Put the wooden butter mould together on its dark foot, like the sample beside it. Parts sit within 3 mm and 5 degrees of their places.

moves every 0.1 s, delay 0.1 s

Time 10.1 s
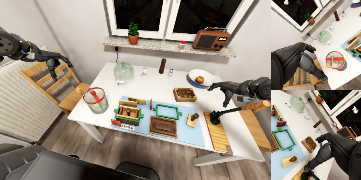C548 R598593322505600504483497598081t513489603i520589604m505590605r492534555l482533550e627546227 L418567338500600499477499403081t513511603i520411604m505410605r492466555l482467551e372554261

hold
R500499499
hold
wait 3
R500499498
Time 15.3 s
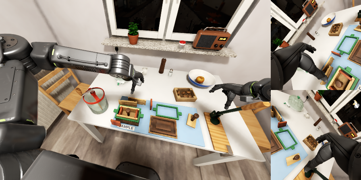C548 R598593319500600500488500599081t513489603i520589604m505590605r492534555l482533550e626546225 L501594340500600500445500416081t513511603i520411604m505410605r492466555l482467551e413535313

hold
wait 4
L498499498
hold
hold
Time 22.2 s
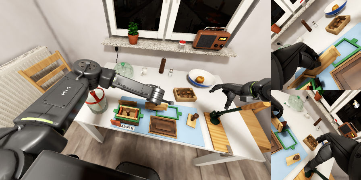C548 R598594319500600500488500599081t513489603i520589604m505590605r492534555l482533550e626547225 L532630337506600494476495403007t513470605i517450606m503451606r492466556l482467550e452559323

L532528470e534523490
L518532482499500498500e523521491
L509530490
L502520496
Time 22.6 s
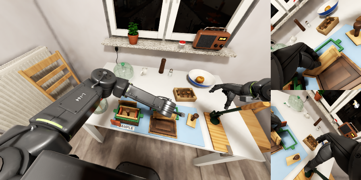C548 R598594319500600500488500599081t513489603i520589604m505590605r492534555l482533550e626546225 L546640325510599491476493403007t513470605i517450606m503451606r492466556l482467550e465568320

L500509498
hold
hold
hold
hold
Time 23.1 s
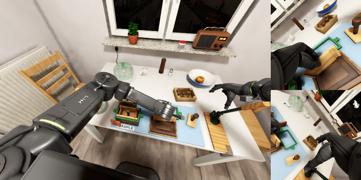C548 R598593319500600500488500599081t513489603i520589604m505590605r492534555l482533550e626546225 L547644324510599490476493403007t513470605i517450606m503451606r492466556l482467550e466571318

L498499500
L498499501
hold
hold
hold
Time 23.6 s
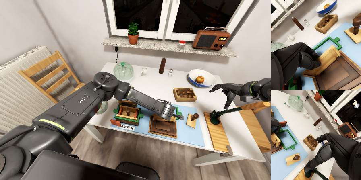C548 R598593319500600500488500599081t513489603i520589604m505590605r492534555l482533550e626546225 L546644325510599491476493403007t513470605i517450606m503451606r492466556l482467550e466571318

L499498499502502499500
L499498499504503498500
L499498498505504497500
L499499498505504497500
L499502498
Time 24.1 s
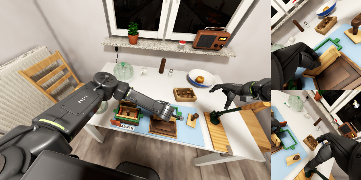C548 R598593319500600500488500599081t513489603i520589604m505590605r492534555l482533550e626546225 L546644325511599493474496404007t513470605i517450606m503451606r492466556l482467550e465571318

L499504499
L499506500
L499506500500500499500
L498504500
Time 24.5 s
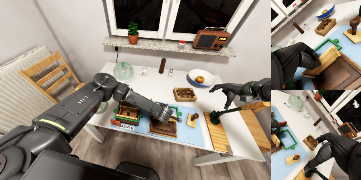C548 R598593319500600500488500599081t513489603i520589604m505590605r492534555l482533550e626547225 L547645325513599496471500404007t513470605i517450606m503451606r492466556l482467550e465572318

L497503501
L497501502
L497501502
L498501501501500501500
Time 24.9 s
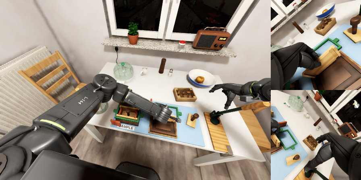C548 R598593319500600500488500599081t513489603i520589604m505590605r492534555l482533550e626546225 L546647325514599496471500404007t513470605i517450606m503451606r492466556l482467550e464573318

L499503499503500503500
L501504497504500504500
L503505495505500505500
L503505495505500505500
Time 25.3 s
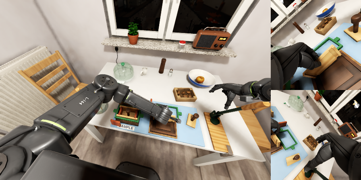C548 R598593319500600500488500599081t513489603i520589604m505590605r492534555l482533550e626546225 L546648325511599499471502404007t513470605i517450606m503451606r492466556l482467550e466574318

L504504495505500506500
L503503496504500505500
L502502497503500503500
L500501498
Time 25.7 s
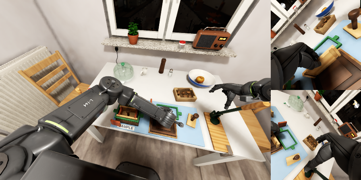C548 R598593319500600500488500599081t513489603i520589604m505590605r492534555l482533550e626546225 L548650324505600504470505405007t513470605i517450606m503451606r492466556l482467550e471575316

hold
hold
Lt499499500i500501500m501500500
L499498500m501500500
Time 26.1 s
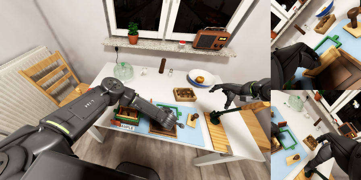C548 R598593319500600500488500599081t513489603i520589604m505590605r492534555l482533550e626546225 L548650324504600506470506405007t513470605i517450606m503451606r492466556l482467550e472575315

L499497500t500500499i500499500m499500500
L499497500t500500499m499499500
L499496499t500501500i500498500m499498500
L498493499t500502500i499498500m500497500
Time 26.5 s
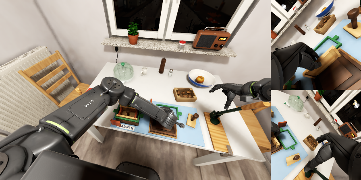C548 R598593319500600500488500599081t513489603i520589604m505590605r492534555l482533550e626546225 L548650324504600506470506405011t513472605i517448606m502449606r492466556l482467550e472575315

L495484501t500505500i500495499m500495499
L489476505t500506500i501494499m501494499
L471473514499498500500i502496500m502495500
L453476523499497501500i502498500m502498500
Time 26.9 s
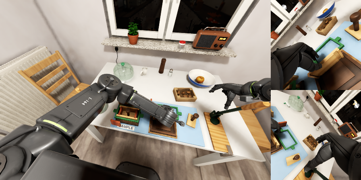C548 R598593319500600500488500599081t513489603i520589604m505590605r492534555l482533550e626546225 L546644325504600506471506405022t513477605i518443606m503444605r492466556l482467550e470572317

L438485531498496501500e443481514
L431493535498496501500m501500500e439482510
L429499536498495501500i501500500e438486504
L429501536498495502500e438489499
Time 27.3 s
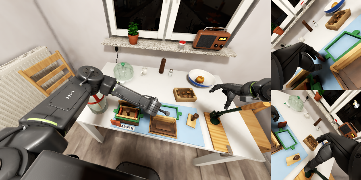C548 R598593319500600500488500599081t513489603i520589604m505590605r492534555l482533550e626546225 L525639336503600504475504403024t512479605i519442606m505443605r492466556l482467550e452566322

L429501535498495502500e442488495
L429502535498496501500e443489491
L431503534499496501500e450489489
L437505531499496501500e456493487
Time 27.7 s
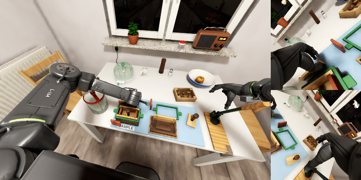C548 R598593319500600500488500599081t513489603i520589604m505590605r492534555l482533550e626546225 L501640349501600501480501402024t512479605i520442606m505442606r492466556l482467550e430562321

L450509524499496501500e471496490
L466512516e483502493
L482510508
L493505503
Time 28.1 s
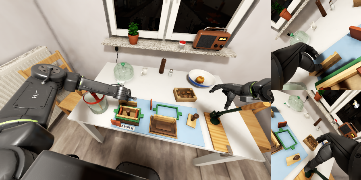C548 R599594319500600500488500599081t513489603i520589604m505590605r492534555l482533550e627547225 L485644357500600500484500401024t512479605i520442606m505442606r492466556l482467550e418560317

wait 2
L499499499
L499501499
L499507499
L500515500
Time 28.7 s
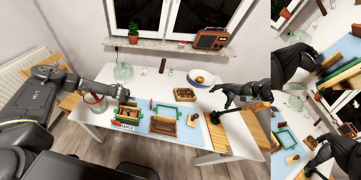C548 R598594319500600500488500599081t513489603i520589604m505590605r492534555l482533550e626547225 L484644358500600500484500401024t512479605i520442606m505442606r492466556l482467550e417561317

L500520500500499500500
L500521499
L500518499
L499515499
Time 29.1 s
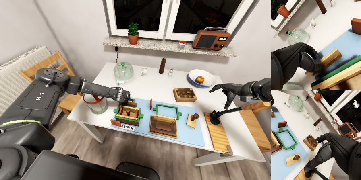C548 R598594319500600500488500599081t513489603i520589604m505590605r492534555l482533550e626547225 L484650358500600500485500401024t512479605i520442606m505442606r492466556l482467550e419565317

L499509499
hold
hold
hold
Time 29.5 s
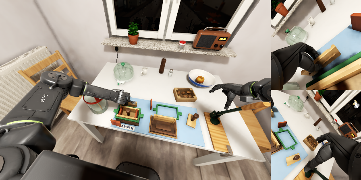C548 R598594319500600500488500599081t513489603i520589604m505590605r492534555l482533550e626547225 L484655358500600500485500401024t512479605i520442606m505442606r492466556l482467550e420568316

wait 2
Lt501490500i498507500m498509500
hold
Li498507500
hold
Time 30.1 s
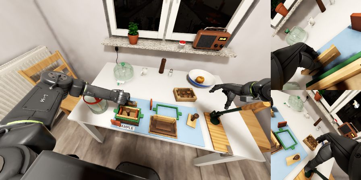C548 R598594319500600500488500599081t513489603i520589604m505590605r492534555l482533550e626547225 L484655358500600500485500401011t513472605i518448606m503449606r492466556l482467550e420568317

Lt500496498i499503499m501503498
Lt500494498i500505499m501504498
Lt500492497i500506498m501505497
Lt500490496i500507497
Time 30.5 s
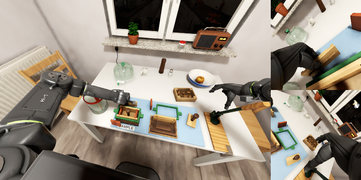C548 R598594319500600500488500599081t513489603i520589604m505590605r492534555l482533550e626547225 L484655358500600500485500401009t513471605i518450606m504451605r492466556l482467550e420568316

Lt500488496
Lt500486496m499504498
hold
hold
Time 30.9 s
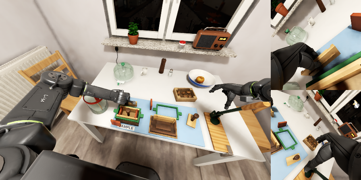C548 R598594319500600500488500599081t513489603i520589604m505590605r492534555l482533550e626547225 L484655358500600500485500401008t513471605i518450605m503451605r492466556l482467550e420568316

hold
R492504502500496500500t500505501i500492501m500494500 L499487500e499490502
R484509507500491500500t500511501i500486501m500489500 L499472500e495480502
R472518513500485500500t500511501i500487500m500488500 L499452500
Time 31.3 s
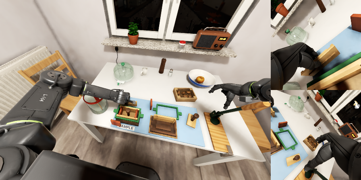C548 R597594319500600500486500599080t513492604i520584605m505586605r492534555l482533550e626546225 L484652358500600500485500401008t513470605i518450605m503451605r492466556l482467550e420567317

R463523518500480500500t500512500i500489500m500488500 L500437498
R456528521500476500500t500512500i500488500m500488500 L508430491e487461498
R453530523500474501500t500512500i500488500m500488500 L518432483500501499500e496464499
R452531523501473501500t500512500i500488500m500488500 L533449469500502498500e510476505
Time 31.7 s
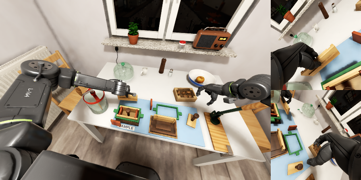C548 R585603326500600499462501593048t513508605i520567605m505570605r492534555l482533550e625546236 L486631357501600501485501401008t513470605i518450605m503451605r492466556l482467550e415556316

R452531523501473501500t500511500i500495500m500489500 L546468459501502497500e525490511
R452531523501473500500t500508500i500496500m500495500 L554486451501502497500e539501515
R452531523501473500500t500503500m500497500 L558497448501503496500e553501516
R452532524501474500500t500501500i500498500m500498500 L559502447501503496500e566490515
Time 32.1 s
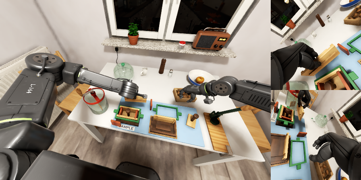C548 R568615335500600499434501575027t513520605i520559605m505559605r492534555l482533550e620548254 L501622343504600502483502402008t513470605i518450605m503451605r492466556l482467550e422551319

R452531524501474501500t501508498i500495499m500494498r500500499l501500498 L559503447501503496500e577475511
R451530523501473501500t500501500i500499500m500499500r499500500l501500500 L558503447501503496500e585473503
R451531522501473501500i500501500m500501500r500500501 L557505447501503496500e580487497
R451531523501473500500r500500501l500500501 L555508449501503496500e572503492
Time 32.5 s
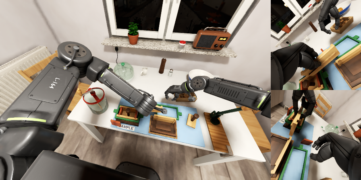C548 R552625343500600499414500551020t513523604i520556605m505556605r491534555l482533550e609556270 L522622324509600503479505402008t513470605i518450605m503451605r492466556l482467550e447544323

R452531524501474500500 L552513452501502496500e564516489
R454530522501475500500 L541521461501502497500e548531490
R459529519501478500500 L529530472
R469526513501484500500 L516536484500501498500e516544493
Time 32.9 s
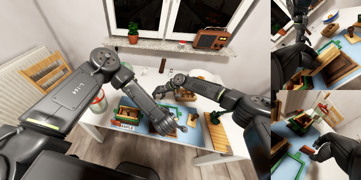C548 R536636352500600500402500521024t513521605i520557605m505557605r492534556l482533550e591568284 L539628309512599504477507403008t513470605i518450605m503451605r492466556l482467550e471548319

R479523508500490500500 L508540491e504545495
R489515503500495500500 L502539495e498543495
L500534498e496537495
L499522499e494525497
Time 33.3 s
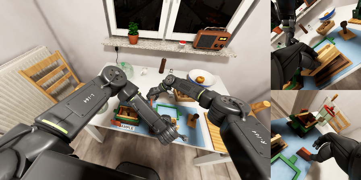C548 R529644355499600499400499509024t513521605i520557605m505557605r492534556l482533550e577575290 L543642305513599504477507403008t513470605i518450605m503451605r492466556l482467550e476563317

hold
hold
hold
hold
R499507499 L499502499499502500500
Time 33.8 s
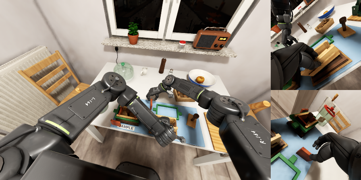C548 R529644355499600499400499509024t513521605i520557605m505557605r492534556l482533550e576575290 L543646306513599504477507403008t513470605i518450605m503451605r492466556l482467550e474570316

R499515499501499500500 L499505499499503500500e494508500
R499521499 L499506500e492511500
R499521499 L498506500e492513499
R499519498 L498504499e495509499
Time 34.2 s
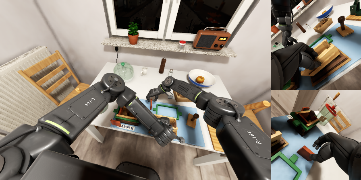C548 R529648355499600500400499508024t513521605i520557605m505557605r492534556l482533550e574578290 L543647306513599503474506404008t513470605i518450605m503451605r492466556l482467550e473571316

R499515498 L497503497
R500510498 L496501497
L496501497
L498502498500500501500
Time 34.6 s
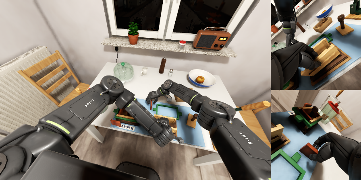C548 R529655355499600500400499508024t513521605i520557605m505557605r492534556l482533550e570582290 L542649305514599503474506404008t513470605i518450605m503451605r492466556l482467550e471574316

L500503499499500503500
L503505501498500505500
L504505502498500507500e505506496
L505505501498500507500e506507495
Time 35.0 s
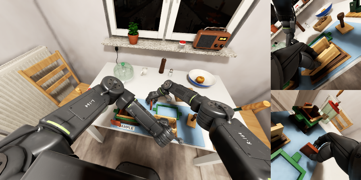C548 R529655355499600500400499508024t513521605i520557605m505557605r492534556l482533550e569582290 L542650305511599502474505404008t513470605i518450605m503450605r492466556l482467550e472574315

L504504501498500507500e506507495
L503504500498500506500
L502502500
hold
